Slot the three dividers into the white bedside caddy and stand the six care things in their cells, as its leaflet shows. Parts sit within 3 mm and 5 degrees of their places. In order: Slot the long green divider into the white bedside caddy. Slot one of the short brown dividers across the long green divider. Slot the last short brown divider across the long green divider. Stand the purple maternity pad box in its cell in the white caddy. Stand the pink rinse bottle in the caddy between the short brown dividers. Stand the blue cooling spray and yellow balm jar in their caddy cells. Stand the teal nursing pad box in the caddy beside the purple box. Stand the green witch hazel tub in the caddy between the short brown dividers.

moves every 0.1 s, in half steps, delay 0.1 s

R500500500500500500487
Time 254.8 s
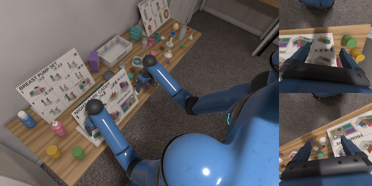C557 R532735414500600500423500436094e589695363 L471735344500600500423500437094e520701286

R507500492501496502500 L502500493501502502500
R517500482504492502460 L506502485502504503493
R536500462505482504460 L514510462502510503500
R555500440509472506460 L525520433502518503490
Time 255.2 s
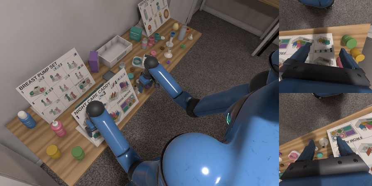C557 R534735412499600502426500433062e592696360 L471736341499600501421500439094e521701284

R567500426512466509500 L534524413501524502500
R570500424510466510500 L538526405499526498500
R557500439509472508500 L532522420498522497500
R538502461506480505500 L520516447496514498500
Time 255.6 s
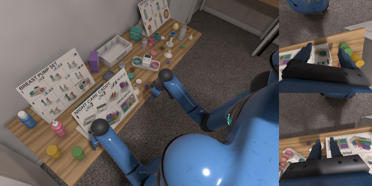C557 R548735396491599509445502417029e609703345 L478741322499600502411500454084e533704270

R518504481501490502500 L508510474496508498500
hold
R498502501 L498502501
L500500500
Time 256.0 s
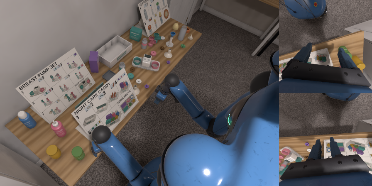C557 R552735393489599510450503413029e616704338 L480743317500600500409500458084e538704266

hold
hold
R502498499
R502498499 L502498499
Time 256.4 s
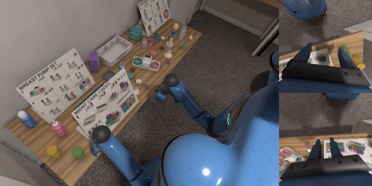C557 R552735392489599510450503413029e616704338 L480743317500600500409500458084e538704266

L502498499
hold
hold
hold
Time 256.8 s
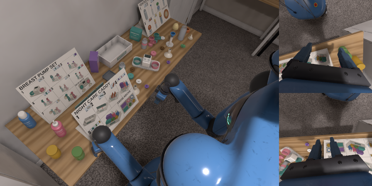C557 R552735392489599509450503413029e616704338 L481743317500600500409500458084e538704265

hold
L500500500 B502496504
B506489511
B510481518
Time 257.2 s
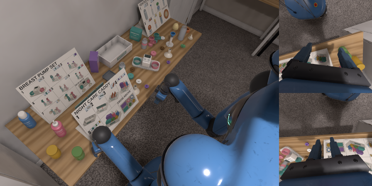C557 R552735392489599510451503413029e616704339 L481743317500600500410500457084e538704266

B514474524
B518468531
B521462537
B524457543
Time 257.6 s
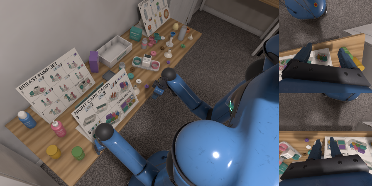C557 R548735402488599509458503409029e617704352 L484743321500600500413500450084e544704273

B527453548
B530449552
B532445554
L499500503 B534442557
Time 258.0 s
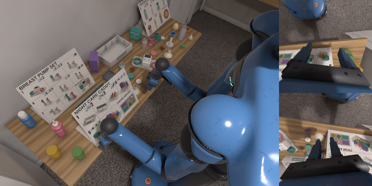C557 R539735418487599507473503404029e615704378 L488743328500600500422500438084e555704289

B535441559
B536441560
B535441560
B534442559
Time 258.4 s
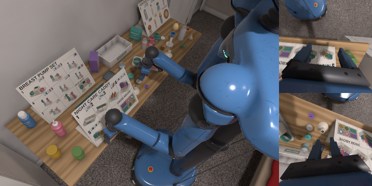C557 R525735436486599504491503400029e607704410 L491742338500600500435500424084e564704312

B533443557
B532445554
B530449551
B527453547
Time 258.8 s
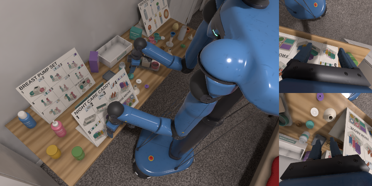C557 R509735450485599501508503400029e594704438 L493743347500600500449500414084e569704335

B524458542
B520463537
B517470531
B513476524
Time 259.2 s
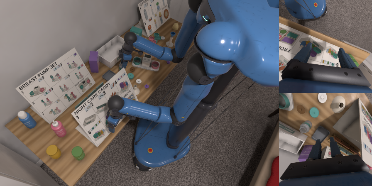C557 R496735458485599499520502402029e581704458 L492743354500600500460500408084e570704352

B509483517
B505489510
hold
hold
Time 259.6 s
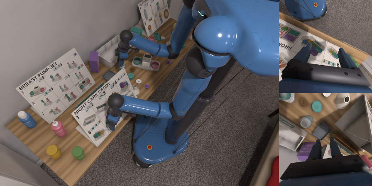C557 R491735461485599499525502403029e575704466 L492743357500600500464500407084e570704359

hold
hold
hold
hold
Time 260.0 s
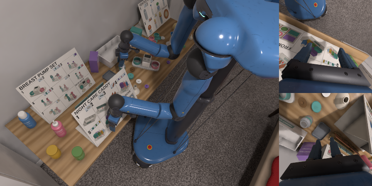C557 R492735460485599499525503403029e575704466 L493743356500600500464500407084e570704359

hold
hold
hold
R488506497500496498500
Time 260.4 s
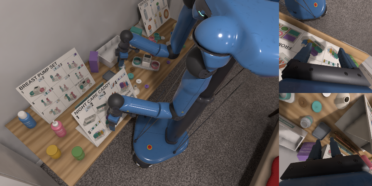C557 R491735461485599499525503403029e575704466 L492743357500600500464500407084e570704360

R473514493500488496500
R447526492501478494500
R425536489501470492500
R417540488501468490500
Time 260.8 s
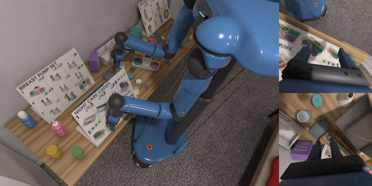C557 R483740459489599498536502407029e568704466 L493742356500600500464500407084e570704359

R421538489503468492500
R439528491503474494500
R462516494502484496500
R484506496
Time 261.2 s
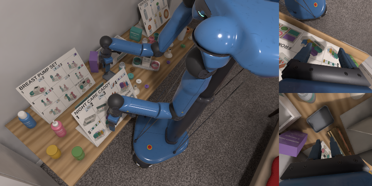C557 R467747457496600498555500417029e550700464 L492743356500600500464500407084e570704359

R498502500500498502500
R502500500
hold
hold
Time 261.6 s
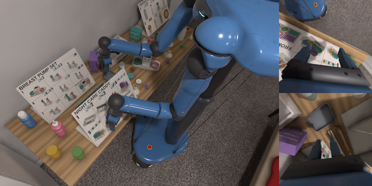C557 R467748457496600498557501418029e548699464 L493743356500600500464500407084e570704359

hold
R498500500
R496500502
hold
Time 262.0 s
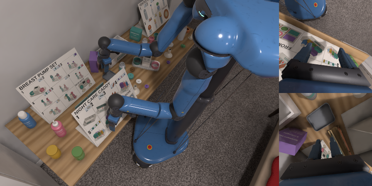C557 R466748457496600498557501418029e548699464 L492743356500600500464500407084e570704359

R500500500
hold
hold
B501501503
B502505516
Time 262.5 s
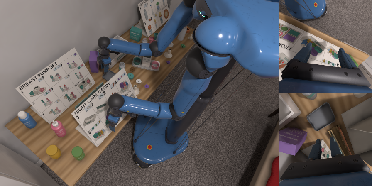C557 R466748457496600498557501418029e547699464 L492743356500600500464500407084e570704359

B504512534
B506517547
B507518550
B506515543
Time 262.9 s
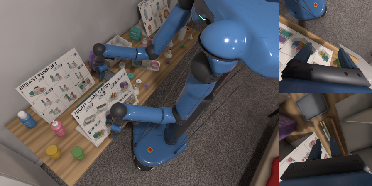C557 R459748438496600497566500425029e541699455 L497742341500600500474500403084e572704353

B504510528
hold
hold
hold
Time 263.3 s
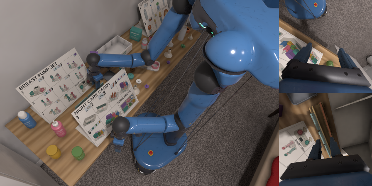C557 R455748423497600498571501429029e534699446 L499743329500600501481501402084e575704347

hold
hold
hold
hold
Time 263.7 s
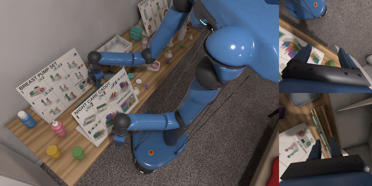C557 R456748425496600497571501429029e535699447 L500742331500600500481500402084e575704348

hold
hold
hold
R492506500501496498500
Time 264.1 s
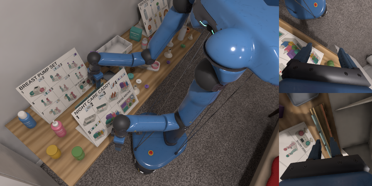C557 R456748425496600497571501429029e535699446 L500743331500600500481500402084e575704347

R479516494502490499500
R464532489503484497500
R453548488504480495500
R463558491503484497500
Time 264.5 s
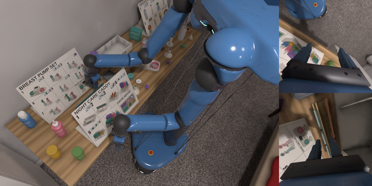C557 R450754423499600499577500436029e530697445 L500743331500600500481500402084e575704347

R480560496502490501500
R494544500
R498522499
R502508501500500500500
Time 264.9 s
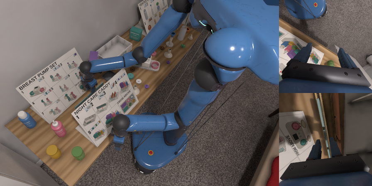C557 R446765422500600500581500441029e522693443 L500743331500600500481500402084e575704347

hold
hold
hold
R499512498
